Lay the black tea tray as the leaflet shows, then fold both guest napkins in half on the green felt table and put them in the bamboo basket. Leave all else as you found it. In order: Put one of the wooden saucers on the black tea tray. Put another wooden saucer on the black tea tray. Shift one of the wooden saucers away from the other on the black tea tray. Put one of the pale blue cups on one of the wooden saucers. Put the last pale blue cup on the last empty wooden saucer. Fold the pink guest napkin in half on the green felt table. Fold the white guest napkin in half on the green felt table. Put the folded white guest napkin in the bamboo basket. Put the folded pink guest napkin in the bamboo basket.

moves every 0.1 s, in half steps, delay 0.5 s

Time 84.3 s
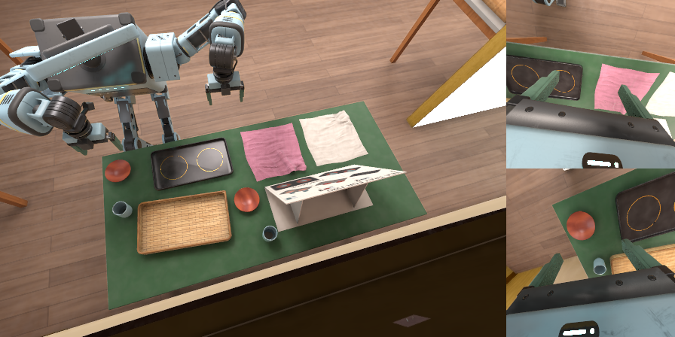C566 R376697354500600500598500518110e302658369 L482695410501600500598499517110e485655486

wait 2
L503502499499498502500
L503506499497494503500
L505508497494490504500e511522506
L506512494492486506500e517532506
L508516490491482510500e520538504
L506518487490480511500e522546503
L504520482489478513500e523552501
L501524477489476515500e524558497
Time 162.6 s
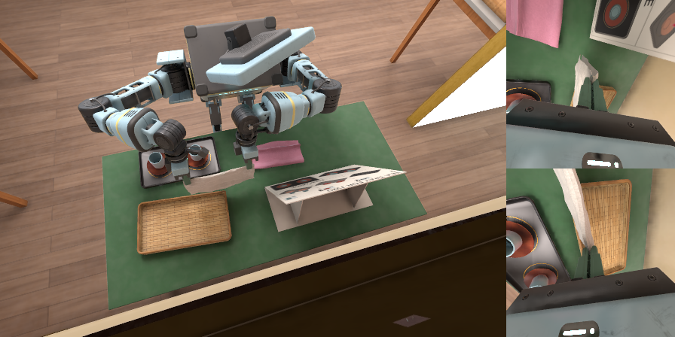C566 R445705327508595470524469408002e372674376 L500705342508595470524469408002e562664390

L502500501 B503479490
B503483492
B502486494
B501490495
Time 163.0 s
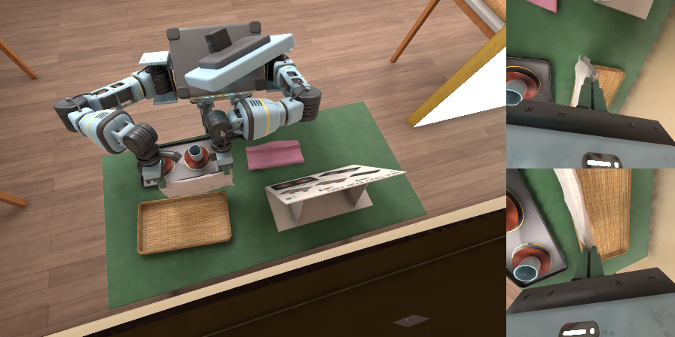C566 R425705324506595469520469407002e355674376 L481705336506595470520469407002e546664382

B501494497
hold
hold
hold
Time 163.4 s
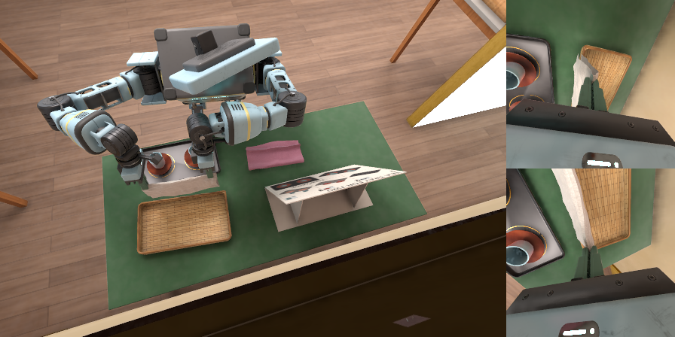C566 R413705323505595469517469407002e345674377 L469705333506595470517469406002e536664378

hold
hold
hold
hold
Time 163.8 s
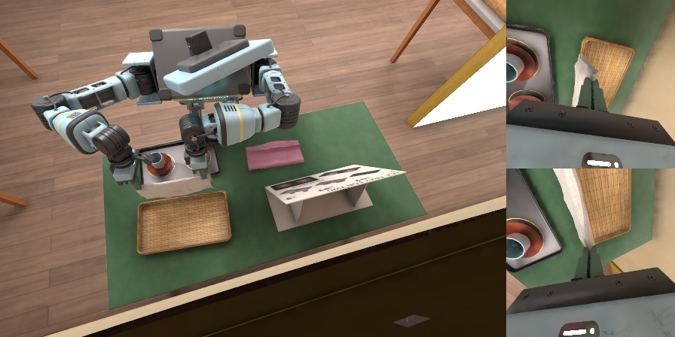C566 R410705323505595469516469406002e343674377 L466705333505595469516469406002e534664377

hold
hold
hold
hold
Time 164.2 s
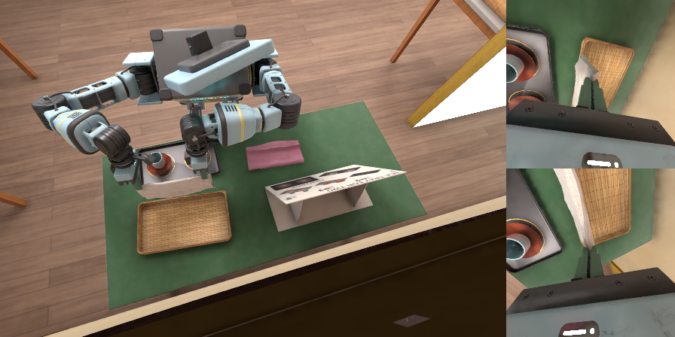C566 R410705323505595469516469406002e343674377 L466705333505595469516469406002e534664377

hold
R506502470494500498500 L506502470494500498500
R510504438490500499500 L510504438490500499500
R515506416486500497500 L514506414486502497500
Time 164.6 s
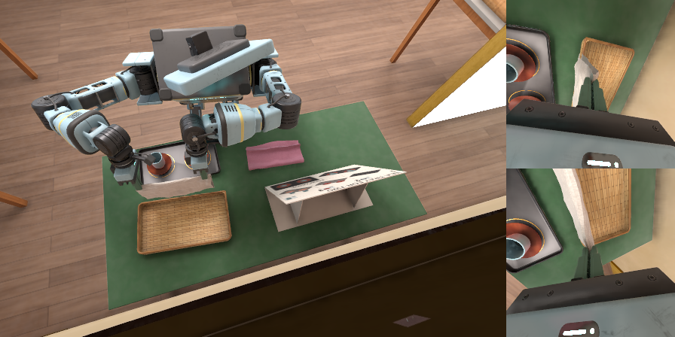C566 R410705323505595469516469406002e343674377 L466705333505595469516469406002e534664377

R516506406484502499500 L517504404482502496500e485508495
R515504404482502498500 L516504402482502498500
R518504403482500496500 L516504400482502498500
R518504401482500496500e540504473 L517506398482502498500
R516510406482500498500 L517508404482502496500
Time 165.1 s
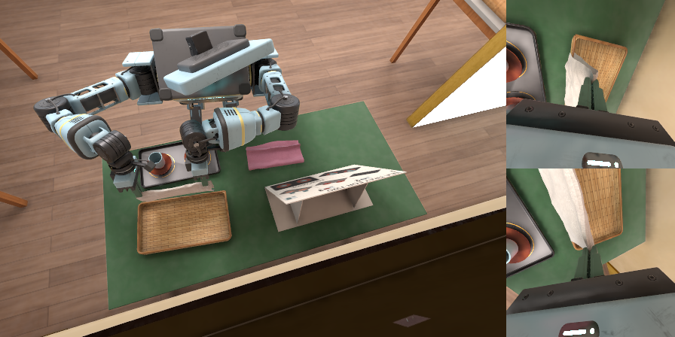C566 R412706311506593463516463409002e346675373 L468706321506593464516463408002e532666376

R511530436486500497500 L512528432486502497500
R505554472 L505550466
R498566512502502501500 L498566506500500500500e513522494
R495568540508500503500 L494568538506500502500
